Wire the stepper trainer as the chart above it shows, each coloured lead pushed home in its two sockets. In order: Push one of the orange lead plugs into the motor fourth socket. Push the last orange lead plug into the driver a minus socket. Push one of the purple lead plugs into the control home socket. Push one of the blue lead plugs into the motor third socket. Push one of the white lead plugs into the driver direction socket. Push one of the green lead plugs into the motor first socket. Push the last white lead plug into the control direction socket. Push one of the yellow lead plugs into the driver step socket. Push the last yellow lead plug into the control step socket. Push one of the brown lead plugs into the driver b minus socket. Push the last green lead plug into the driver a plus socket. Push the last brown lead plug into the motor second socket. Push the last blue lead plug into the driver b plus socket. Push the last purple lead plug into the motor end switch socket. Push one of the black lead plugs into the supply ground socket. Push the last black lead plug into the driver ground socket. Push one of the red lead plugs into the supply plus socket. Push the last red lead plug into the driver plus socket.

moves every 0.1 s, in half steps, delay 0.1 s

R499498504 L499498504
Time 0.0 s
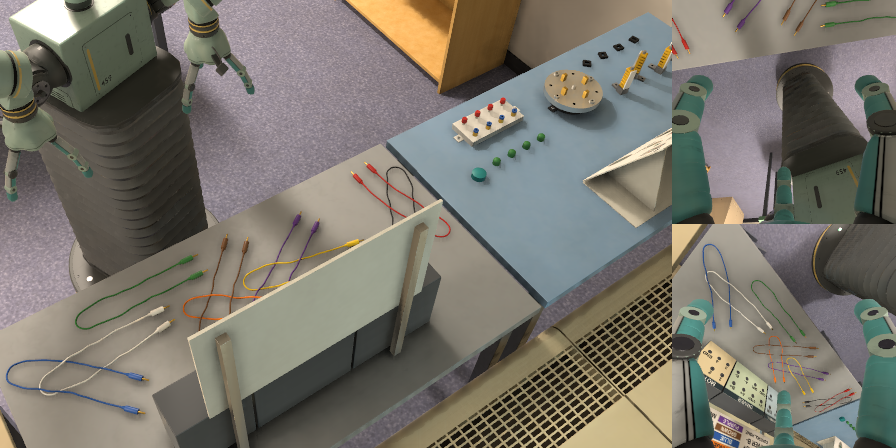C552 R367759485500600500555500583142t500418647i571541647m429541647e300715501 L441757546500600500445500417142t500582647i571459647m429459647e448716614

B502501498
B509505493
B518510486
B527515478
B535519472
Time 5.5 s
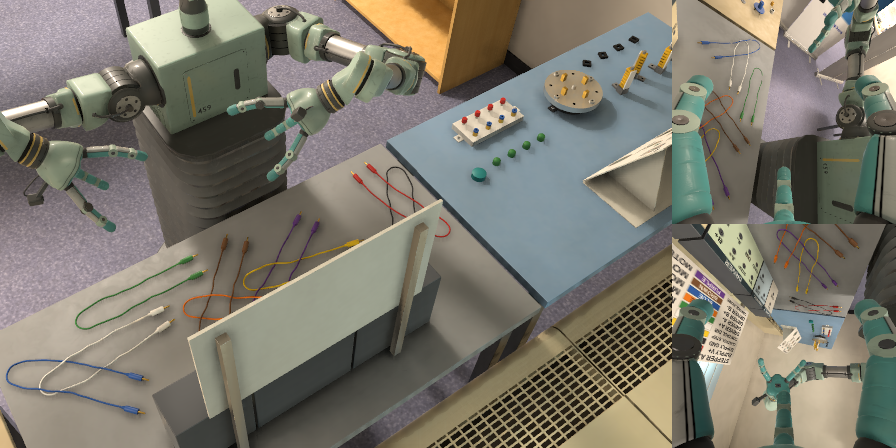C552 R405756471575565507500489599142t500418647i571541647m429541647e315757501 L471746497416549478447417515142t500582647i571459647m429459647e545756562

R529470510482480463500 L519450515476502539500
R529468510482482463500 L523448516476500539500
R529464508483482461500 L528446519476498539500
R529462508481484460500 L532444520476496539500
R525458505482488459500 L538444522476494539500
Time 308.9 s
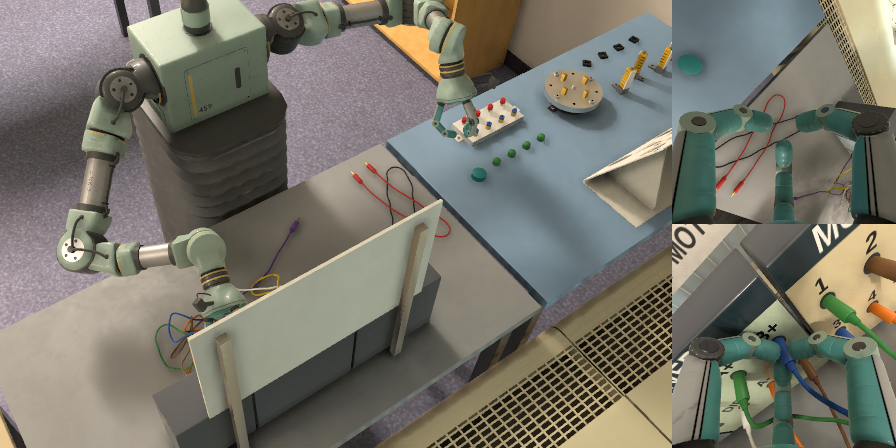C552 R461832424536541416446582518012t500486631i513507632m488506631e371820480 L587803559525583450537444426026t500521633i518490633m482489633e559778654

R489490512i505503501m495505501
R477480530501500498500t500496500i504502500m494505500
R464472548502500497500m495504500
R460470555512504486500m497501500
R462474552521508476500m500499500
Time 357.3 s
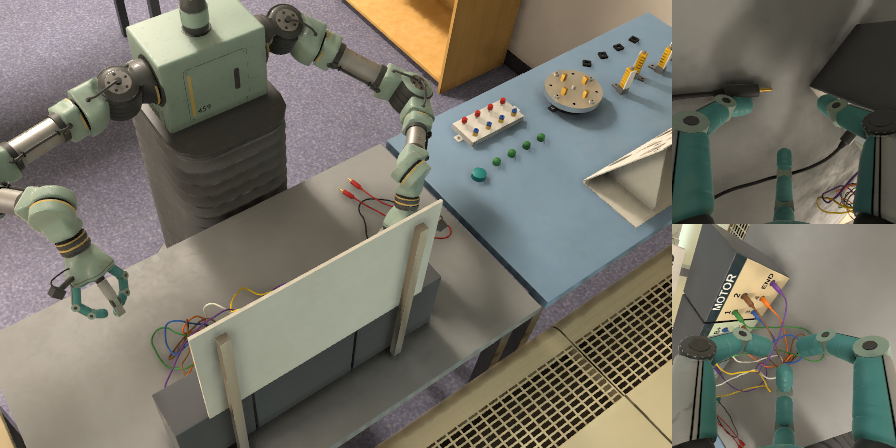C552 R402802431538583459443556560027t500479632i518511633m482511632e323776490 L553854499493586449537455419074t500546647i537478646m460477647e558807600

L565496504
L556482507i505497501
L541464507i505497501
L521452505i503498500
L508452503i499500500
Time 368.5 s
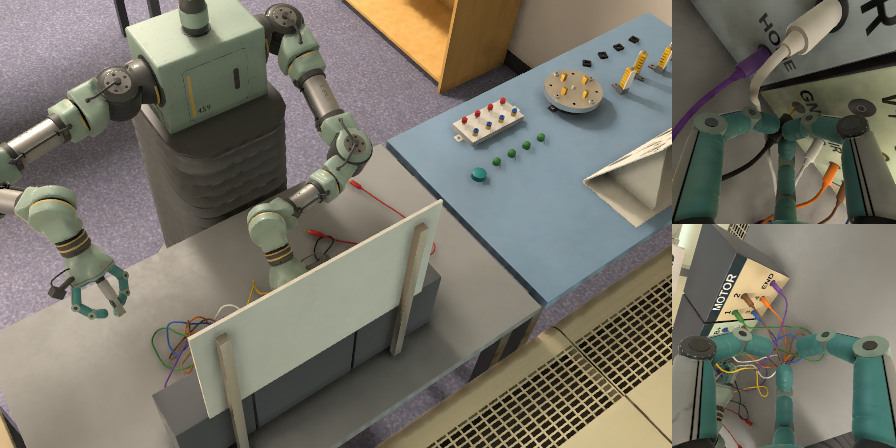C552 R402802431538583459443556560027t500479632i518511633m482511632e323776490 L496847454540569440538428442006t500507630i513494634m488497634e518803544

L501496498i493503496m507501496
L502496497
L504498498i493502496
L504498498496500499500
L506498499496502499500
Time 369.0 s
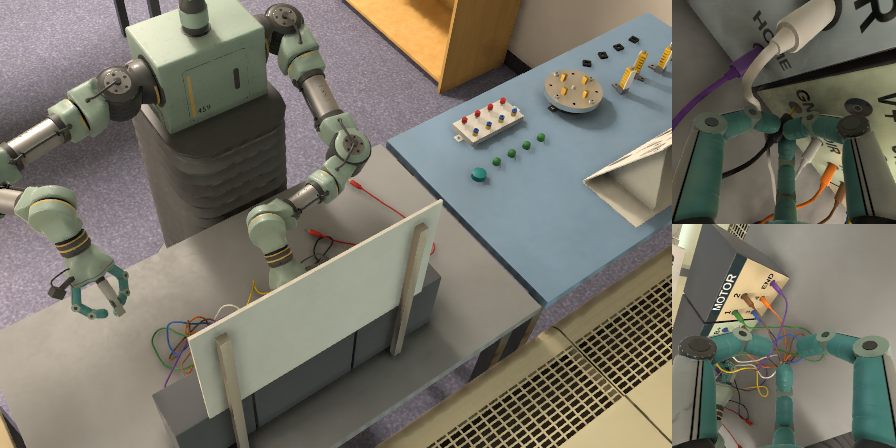C552 R402802431538583459443556560027t500479632i518511633m482511632e323776490 L496846453540569440538428442007t500508630i513495634m488497634e517802543

L504498501497502498500
hold
hold
L503498499493502495500t500499500i492503495m508501495
L504500498485502490500t500496498i487506491m513504491
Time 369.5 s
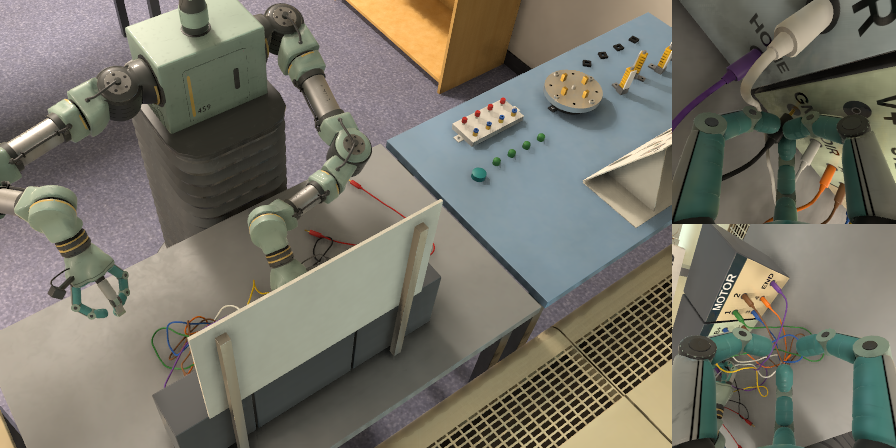C552 R402802431538583459443556560027t500479632i518511633m482511632e323776490 L497846452541567438536426443007t500508630i513494634m488497634e518803543

L506502499480502486500t500492495i482509486m518507486
L506502499477502487500t500492494i481509485m519508485
L505500496477502487500t500492494
L506498495480500486500t500493495
L506496495482498488500t500494497i481510484
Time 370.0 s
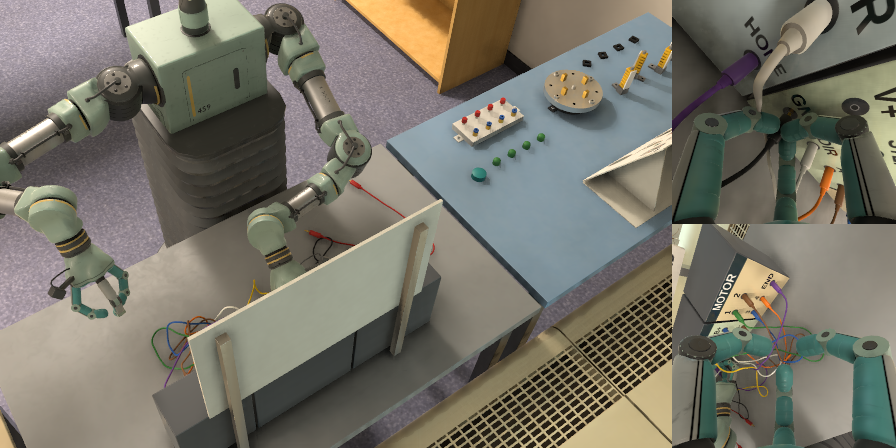C552 R402802431538583459443556560027t500479632i518511633m482511632e323776490 L498847451546553429528415454002t500504627i511493634m489501632e518807545

L503500492485500490500i483510486
L503502492i484508487
L499498504503500502500i484507488
hold
Lm518504487
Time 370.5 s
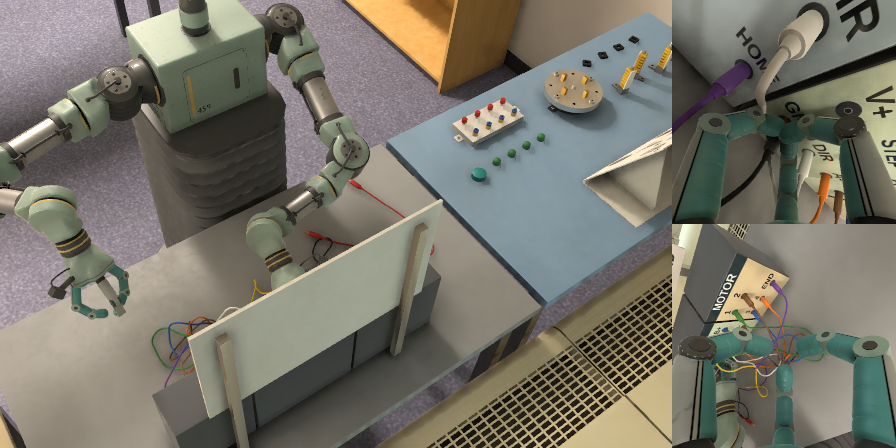C552 R402803431539583459443556560027t500479632i518511633m482511632e323776490 L499846450549547426524412460000t500503627i510497632m490500632e517808546

hold
hold
L499500497497500498500t500503506i496500501m505497501
L501500491495500497500t500501506i495500501m507498501
L505502489495500497500t500500504i494501500
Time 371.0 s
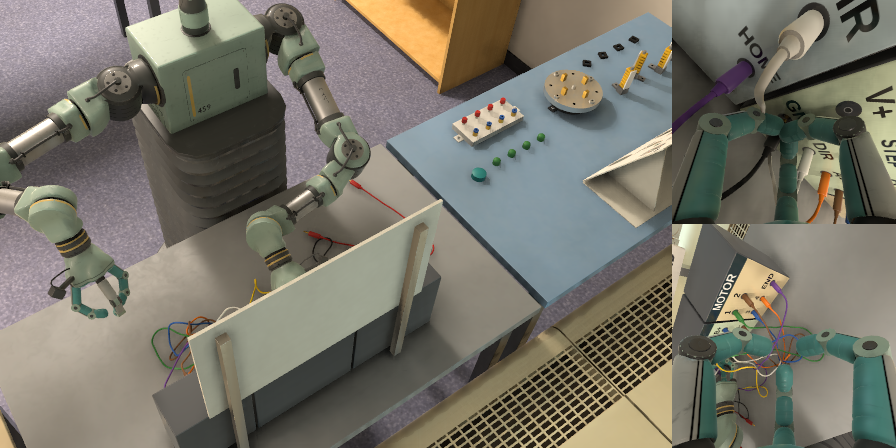C552 R402802431538583459443556560027t500479632i518511633m482511632e323776490 L499846450549547426524412460001t500504630i510497634m489500634e517808545

L505502489t500497502i492502498m510500498
L506504492t500496501i491502498m511500497
Lm511501496
Lt500501500i490503496
L504504498t500496497i489504492m513503491
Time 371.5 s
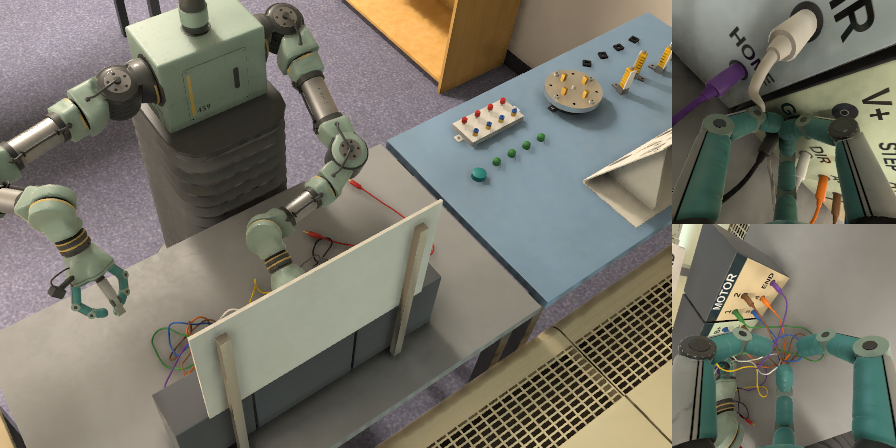C552 R402802431539583459443556560027t500479632i518511633m482511632e323776490 L499846449549545425523411461000t500503633i510497637m490499638e516808545

hold
Lm513503491
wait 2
L501500503t500501499i493501494m508501493
L499498504t500510501i500497496m500496495
L497496505t500514500i505494497m494493496
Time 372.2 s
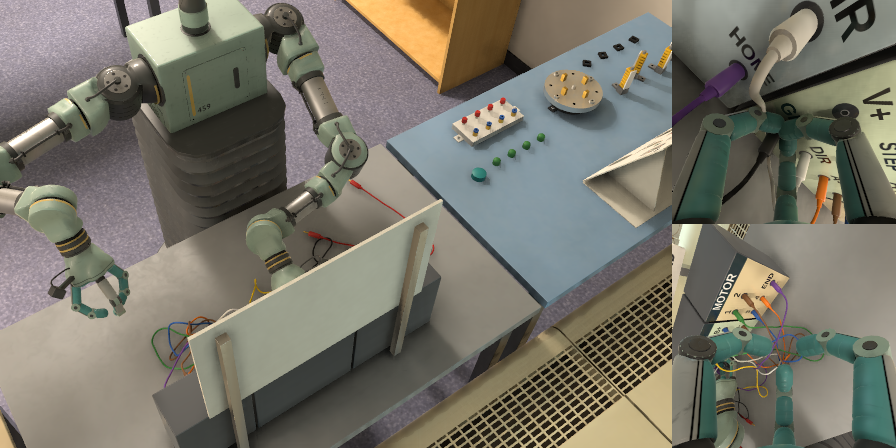C552 R402802431539583459443556560027t500479632i518511633m482511632e323776490 L499846449549545425523411461000t500503632i510497636m490499636e516808545

Lt500506502i497498498m502498498
L495494511t500514504i503494498m496494499
L491496516t500514504i504493499m495495500
L487496523t500515502i505493498
L486496524t500505500i505495499m497498500
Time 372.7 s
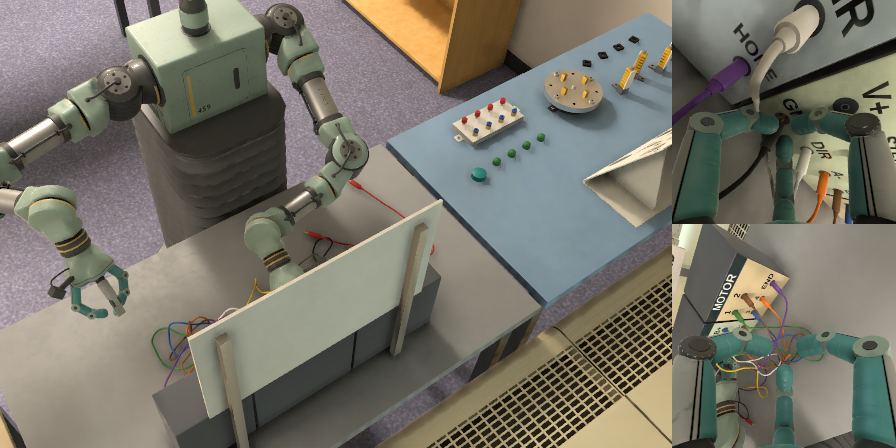C552 R402802431538583459443556560027t500479632i518511633m482511632e323776490 L498846451549545426523411461022t500521634i516490632m484491632e517809546

Lt500498499i502498500
L495498511t500495499i500501501
Li499502501
Li499502501
L501496503
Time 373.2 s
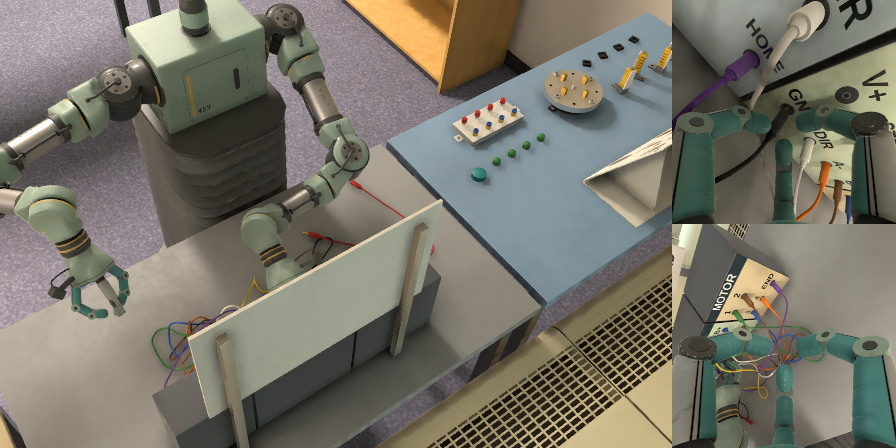C552 R402802431539583459443556560027t500479632i518511633m482511632e323776490 L496846453549545426523411461025t500521633i518488632m483490632e517810546

hold
L503502502
L506506499
L507512497
L505510496
L503506499
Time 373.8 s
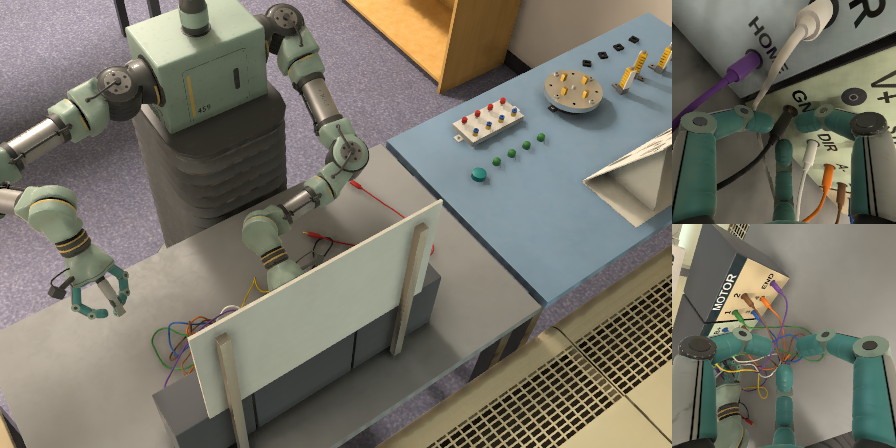C552 R402802431538583459443556560027t500479632i518511633m482511632e323776490 L497847452549545426523411461024t500520633i517490632m483490632e517811546

hold
hold
Lt500496500i496501500m503502500
Lt500495500i496502500m504502500
Li496502500m504502500
L501498503t500496500i496502500m504503500
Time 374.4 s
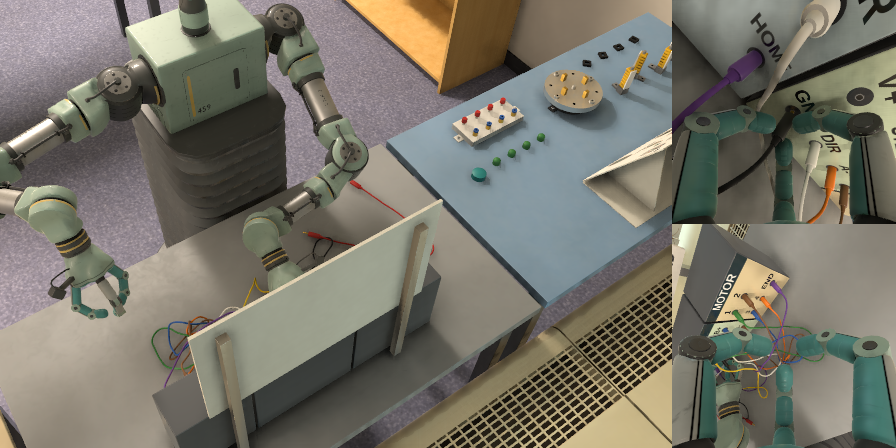C552 R402802431538583459443556560027t500479632i518511633m482511632e323776490 L497848452549545426523411461017t500516633i515492632m485491632e516811546

Lt500496500i496501500m504503500
Lt500496500i500499500m504503500
Lt500498498i496501498m504502497
Lt500493494i489505493m510506492
Lt500488491i484508488m515509487
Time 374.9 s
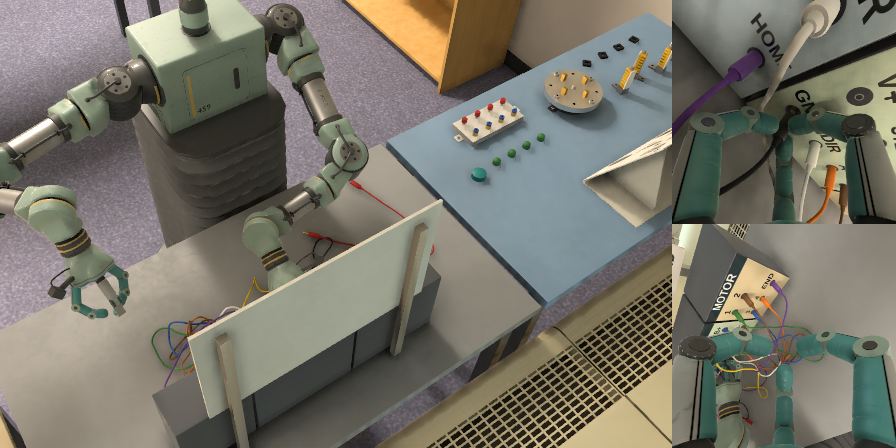C552 R402802431539583459443556560027t500479632i518511633m482511632e323776490 L497848452549545426523411461012t500513633i513493633m488493633e516811546

Lt500489493m515508489
Lt500488492i484508488m516509487
Lt500489493
hold
Lm516508488
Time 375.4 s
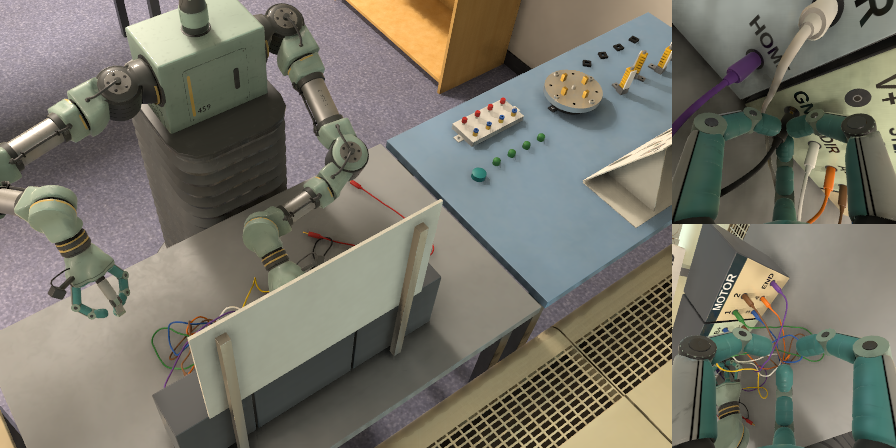C552 R402802431538583459443556560027t500479632i518511633m482511632e323776490 L497848452549545425523411461008t500511631i512495632m488495632e516811546

hold
Li485507488m515507488
hold
Lt500492495i485507489
hold
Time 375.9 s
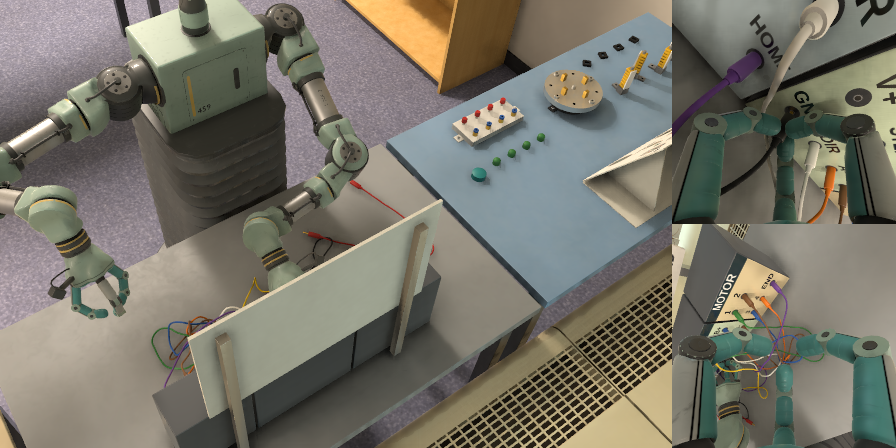C552 R402802431538583459443556560027t500479632i518511633m482511632e323776490 L497848452549545425523411461008t500510630i512495632m488495632e516811546

L501500503t500492496m515507489
L503500499
L504500498
L505500496
L506500495
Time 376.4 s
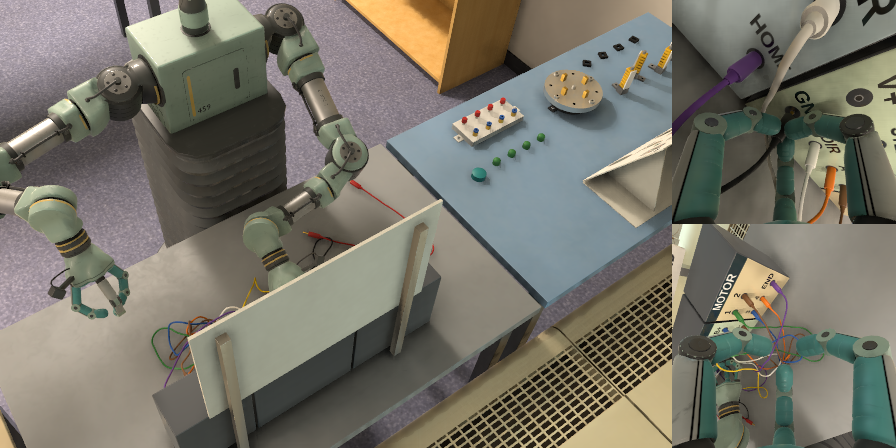C552 R402802431539583459443556560027t500479632i518511633m482511632e323776490 L497848452549545426523411461007t500509629i512495632m488495633e516811546

L508500491
L510500490t500494497i486507490m514506490
L511500488
L514500487
Lt500496499
